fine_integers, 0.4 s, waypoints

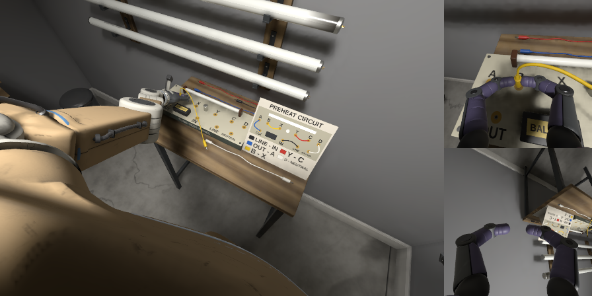R 344 -348 988, 58 27 -77, -42 91 0, 25, tips 0 -21 130, 0 20 130. L 585 555 818, 81 14 -57, 16 -99 -2, 6, tips 0 12 129, 0 -11 130. Base. Head 31 56. Camera 77 35 1422, 48 28 -83, 51 -86 0
34443,-34844,98842,-5287,23938,1936,2463,0,-2094,12975,0,2029,13029,58481,55471,81842,-26972,-2043,-14054,646,0,1170,12918,0,-1135,13032,0,0,0,5336,9780

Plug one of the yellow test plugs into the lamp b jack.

34439,-34840,98845,-5287,23939,1930,2512,0,-2122,13064,0,2089,13060,58387,55410,81540,-27000,-2071,-14042,0,0,-396,11798,0,1283,11396,1,-27,9,5336,9780
